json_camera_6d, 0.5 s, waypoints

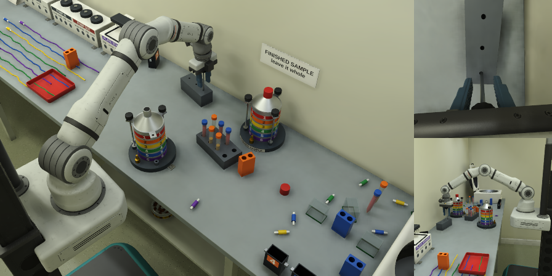R -12 -228 1735, 3 69 72, 72 -52 47, 34. Base. Camera 1203, 0 -69 -72
{"arm": {"position": [-0.012, -0.228, 1.735], "rotation": [-0.696, -0.505, 0.511, 0.718, -0.517, 0.467], "gripper": 0.034}, "base": [0.000, 0.000, 0.000]}

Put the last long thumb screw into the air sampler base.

{"arm": {"position": [-0.013, -0.231, 1.731], "rotation": [-0.695, -0.505, 0.511, 0.718, -0.517, 0.466], "gripper": 0.040}, "base": [0.000, 0.000, 0.000]}
